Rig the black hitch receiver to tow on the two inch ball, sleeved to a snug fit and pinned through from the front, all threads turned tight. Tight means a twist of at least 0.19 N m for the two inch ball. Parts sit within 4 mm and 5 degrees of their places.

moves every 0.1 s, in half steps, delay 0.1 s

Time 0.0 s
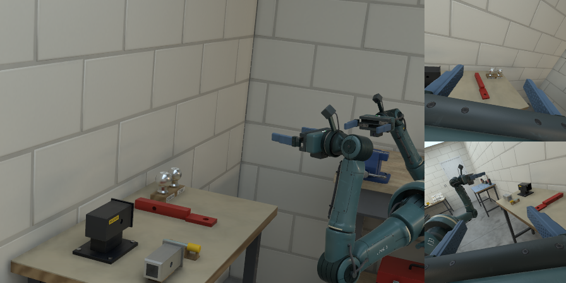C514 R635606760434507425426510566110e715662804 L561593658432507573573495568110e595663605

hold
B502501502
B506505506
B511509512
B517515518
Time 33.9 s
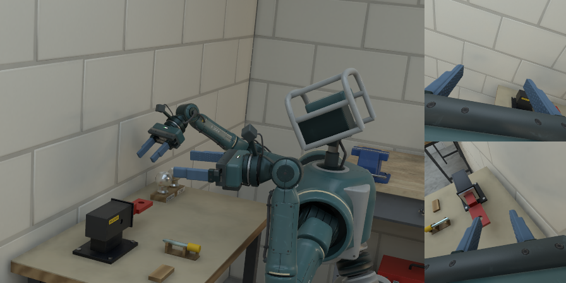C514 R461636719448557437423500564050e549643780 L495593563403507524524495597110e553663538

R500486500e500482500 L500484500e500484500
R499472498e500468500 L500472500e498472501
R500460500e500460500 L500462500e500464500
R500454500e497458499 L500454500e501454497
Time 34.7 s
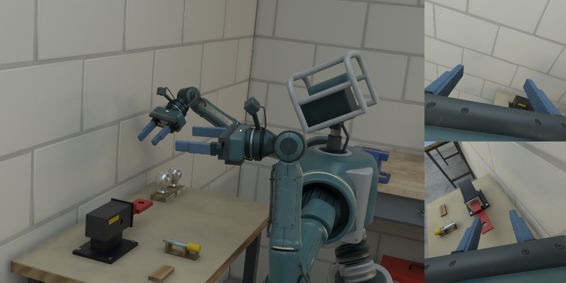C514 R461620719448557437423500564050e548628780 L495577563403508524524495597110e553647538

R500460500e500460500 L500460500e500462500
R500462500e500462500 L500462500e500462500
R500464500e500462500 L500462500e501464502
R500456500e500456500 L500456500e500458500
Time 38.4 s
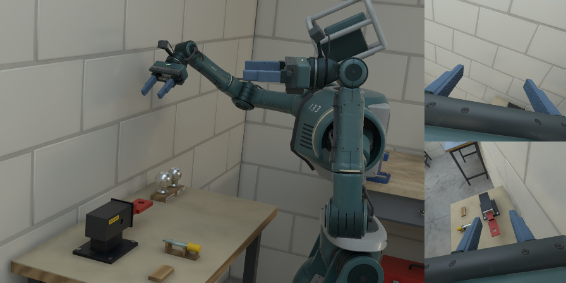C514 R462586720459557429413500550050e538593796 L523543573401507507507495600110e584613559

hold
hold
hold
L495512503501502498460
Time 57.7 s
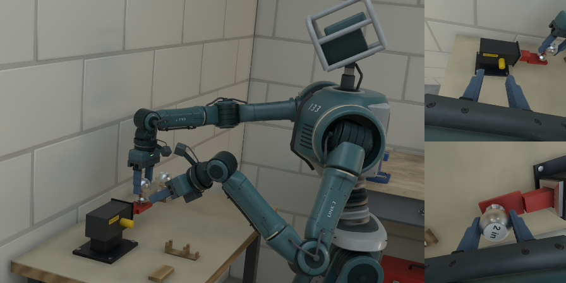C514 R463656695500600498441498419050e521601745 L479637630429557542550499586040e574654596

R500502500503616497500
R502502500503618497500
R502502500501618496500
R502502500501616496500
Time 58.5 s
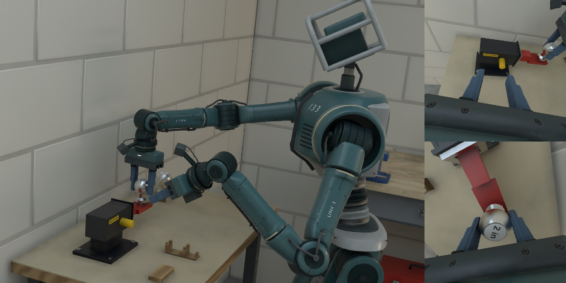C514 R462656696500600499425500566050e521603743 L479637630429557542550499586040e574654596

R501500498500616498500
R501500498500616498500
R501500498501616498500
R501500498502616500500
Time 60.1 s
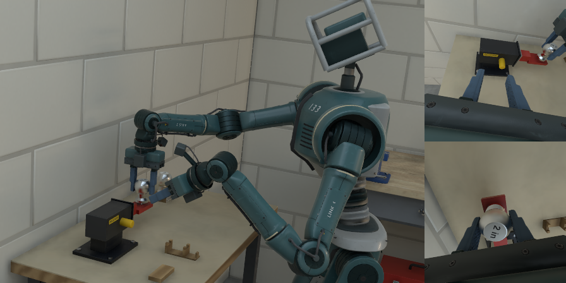C514 R463656696500600499595500470050e523609742 L479637630429557542550499586040e574654595

hold
R500496500500500500500
hold
hold
hold
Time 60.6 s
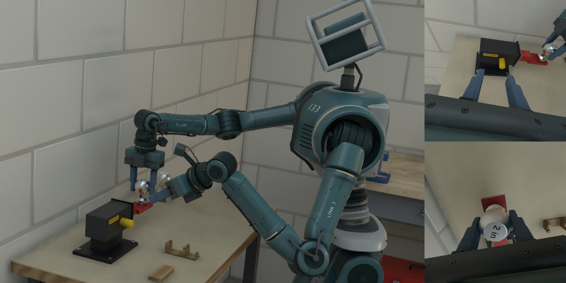C514 R463656696500600499595500469050e523609742 L479637630429557542550499586040e574654595

R500496500500500500500
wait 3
R500496500500492500510
R500502498498452499508
R500506498498410500500
R501508498500388500500
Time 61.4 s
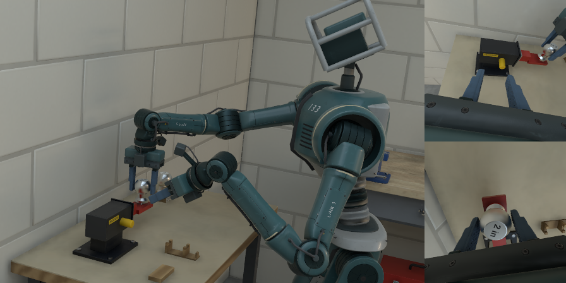C514 R463656695500600498600500491058e522608742 L479637630429557542550499586040e574654595

R500504500500384502500
R500500500500384502500
R500500500500384500500
R500500500500382500500
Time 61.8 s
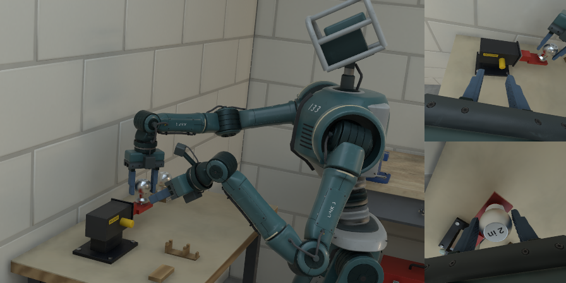C514 R463657695500600499574501567058e522606742 L479637630429557542550499586040e574654595

R500500500498382500500
R500500500499384502500
R498500500499384502500
R498500500500384502500
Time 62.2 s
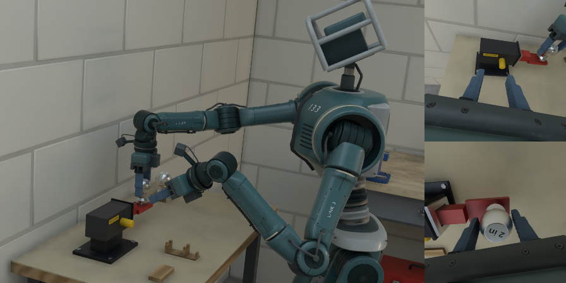C514 R463657695500600499500501600058e521604743 L479637630429557542550499586040e574654595

R498500500500384500500
R500500498500384500500
R500498498499384502500
R500498500499382502500
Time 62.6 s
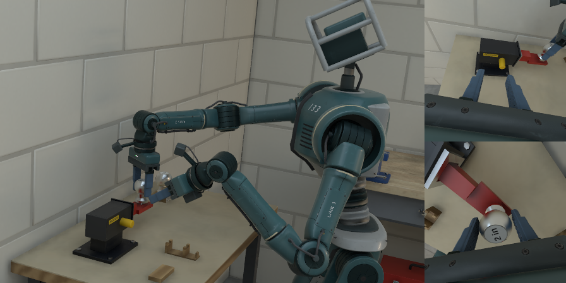C514 R463657695500600499426501567058e521602743 L479637630429557542550499586040e574654595

R500500502500382502500e498500500
R500500500500384500500
R501502498500384500500
R500500498498384500500
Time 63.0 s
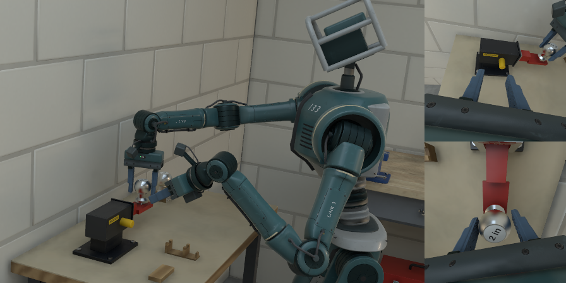C514 R463657695500600499400500490058e521602743 L479637630429557542550499586040e574654595

R500500500499384502500
R498500500500384502500
R500500500500382502500
R500500500500382500500
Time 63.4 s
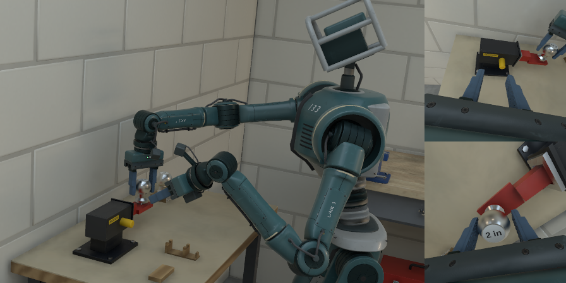C514 R462657695500600499440499420058e521601743 L479637630429557542550499586040e574654595

R500498500500398500488
R500500498500476500500
R500500500500562500500
R499500496500608500500
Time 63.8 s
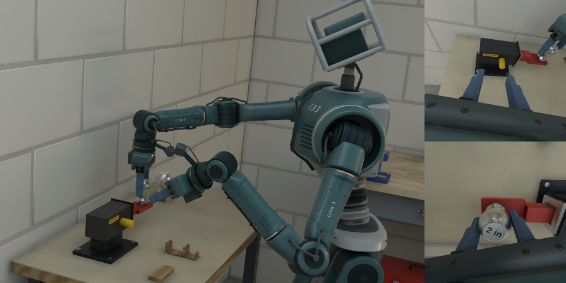C514 R463657696500600499478499402050e521600744 L479637630429557542550499586040e574654596

R499500496500618498500e503512497
R499500494500618498500
R499500494500618500500
R499502494500620500500
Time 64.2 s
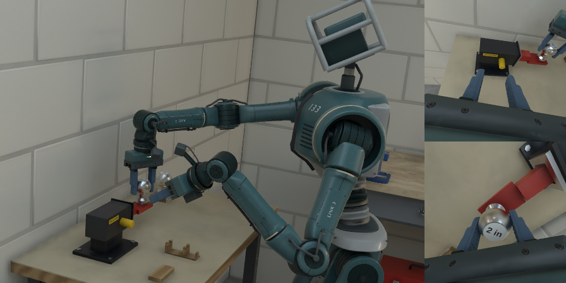C514 R463657696501600499414500449050e521602743 L479637630429557542550499586040e574654596

R499502494500620500500
R498500492500620500500
R498500492500620500500
R498500492500618500500
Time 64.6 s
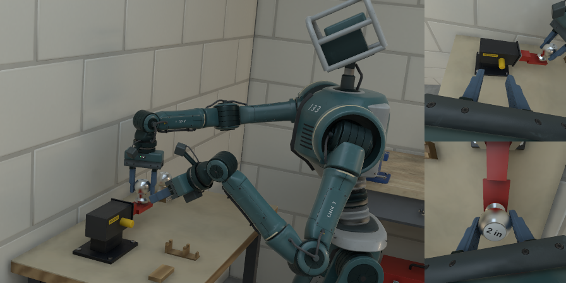C514 R463657696501600499405501530050e521602743 L479637630429557542550499586040e574654595

R496502493500618502500
R497502495500620502500
R497502495500620502500
R497502495500620500500
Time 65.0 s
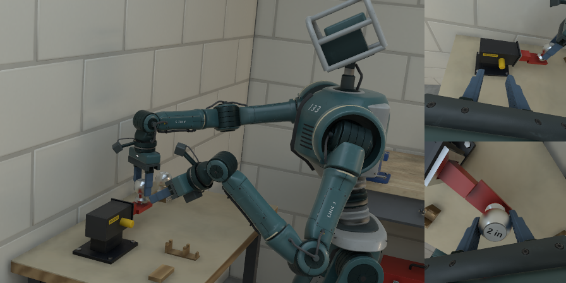C514 R463657696501600499458502591050e521604743 L479637630429557542550499586040e574654595

R497502495502618500500e504512489
R497502497502618500500
R499502496502620500500
R499502496501620498500
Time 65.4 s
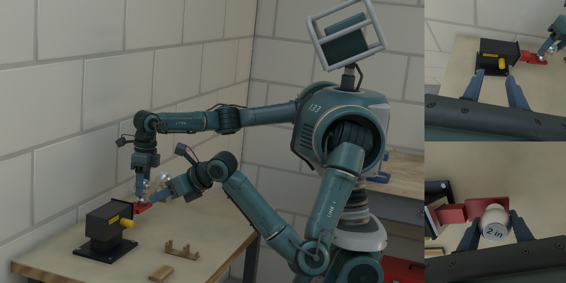C514 R463657695500600499539501592050e522606742 L479637630429557542550499586040e574654595

R499502496501620498500
R500502498501620498500
R500502498501618498500
R500500498500618498500
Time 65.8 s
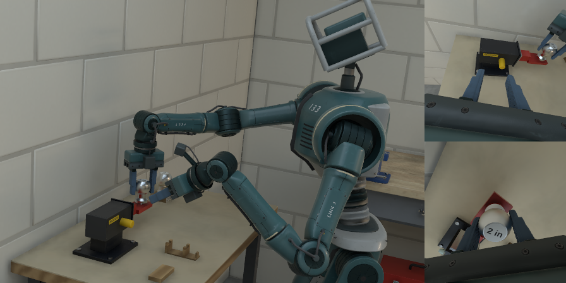C514 R462657695500600499594501533050e522607742 L479637630429557542550499586040e574654595

R500500498500612498500
R500500498500574500500
hold
hold
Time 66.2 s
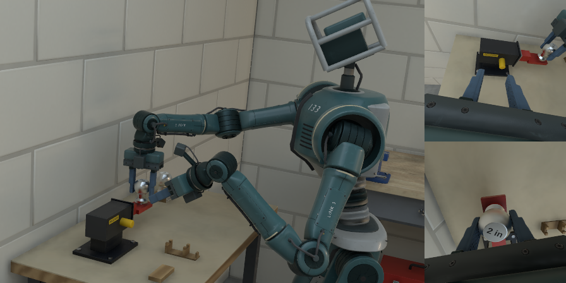C514 R462657695500600499596499471050e522608741 L479637630429557542550499586040e574654595

R501500498500500500500
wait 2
R501500498500454502510
R500500498500408502508
R498498500500386502500
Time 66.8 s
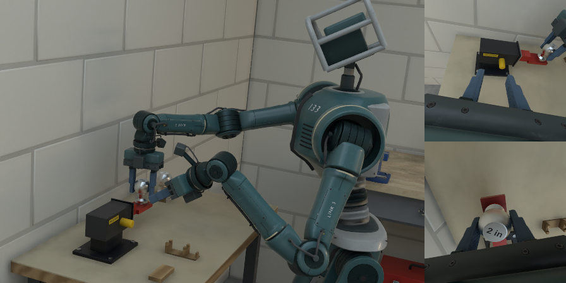C514 R463657695500600499600500491060e522607741 L479637630429557542550499586040e574654595

R500498502500384500500
R500500502500382500500
R500500500499382502500e499500504
R500500500499384502500
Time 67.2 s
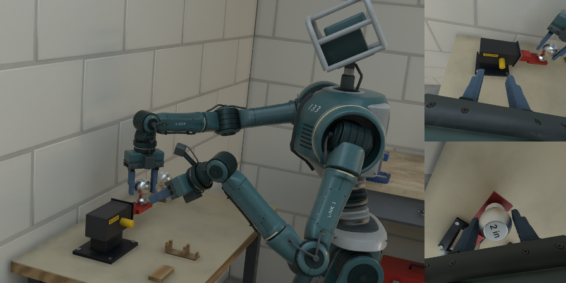C514 R463657695500600499574500568058e522606742 L479637630429557542550499586040e574654595

R500500500499384502500
R498500500500384502500
R500498500500384502500
R500498500500384500500
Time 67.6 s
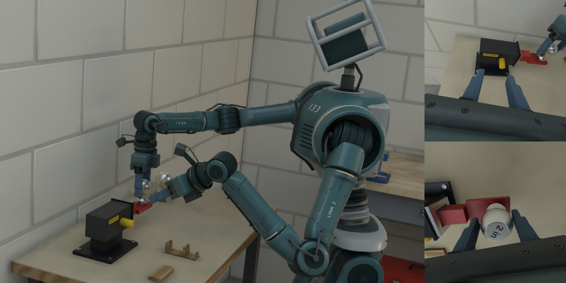C514 R462657695500600499500501600058e521604743 L479637630429557542550499586040e574654595

R500498500500382500500
R500500500498382500500
R500500500499384502500
R499500502499384502500
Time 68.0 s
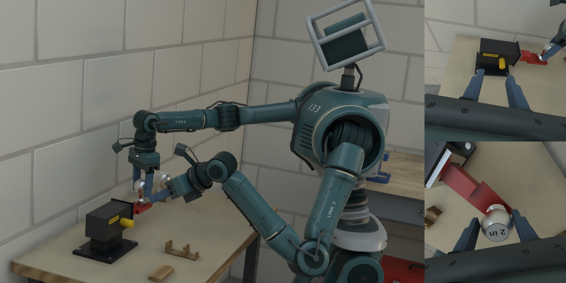C514 R463657695500600499425501567058e521603743 L479637630429557542550499586040e574654595

R500498500500384502500
R500498500500384502500
R500500498500384500500
R500500500500384500500
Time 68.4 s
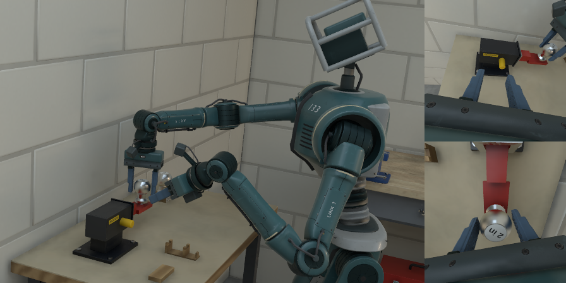C514 R463656695500600499401500490058e521601743 L479637630429557542550499586040e574654595

R500498500498382500500
R500498502499382502500
R500500500500384502500
R500500498500384502500e501502498
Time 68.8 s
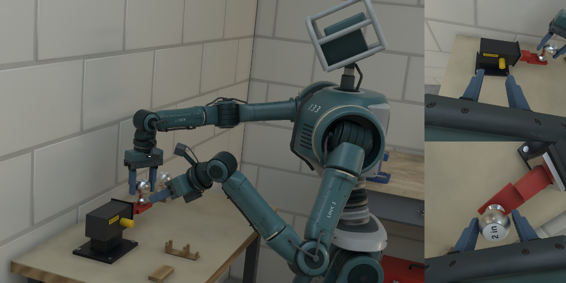C514 R463656695500600499441499419058e521600744 L479637630429557542550499586040e574654595

R500500500500398500487
R502500500500476500500
R500500500500562500500
R501500496500608498500
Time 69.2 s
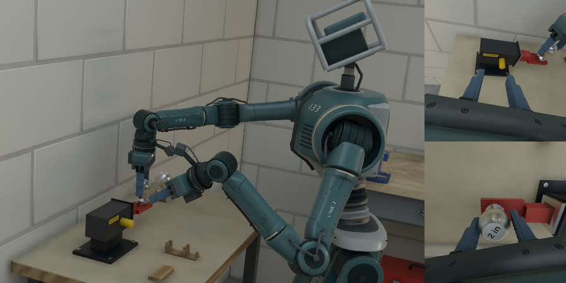C514 R462656696500600499478499403050e521600744 L479637630429557542550499586040e574654596

R501500496500616498500
R501500496500618500500
R501500496500618500500
R501500496500618498500
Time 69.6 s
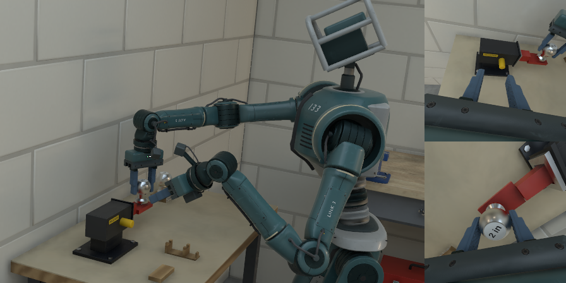C514 R463656696500600499414500449050e521601744 L479637630429557542550499586040e574654596

R501500496500618498500
R499500494500618500500
R499500494500620500500e503512497
R499500494500620500500
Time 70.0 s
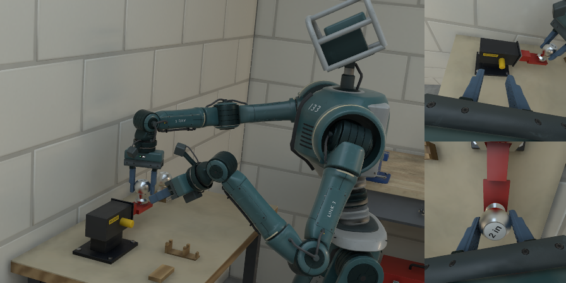C514 R463656696501600499404501530050e521602743 L479637630429557542550499586040e574654596

R499500496500618500500
R499500496502618500500
R499500496502618500500
R497500497502620501500
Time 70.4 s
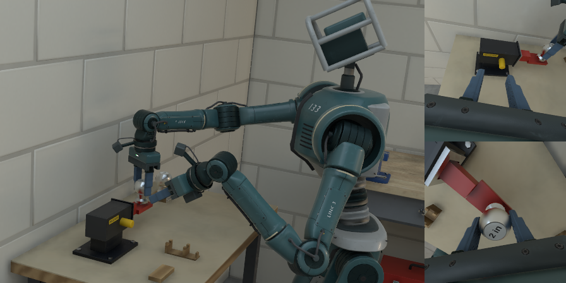C514 R463656696501600498458502591050e521604743 L479637630429557542550499586040e574654595

R497500497502618501500
R500500498502618500500
R500502498501618498500
R500502498501620498500
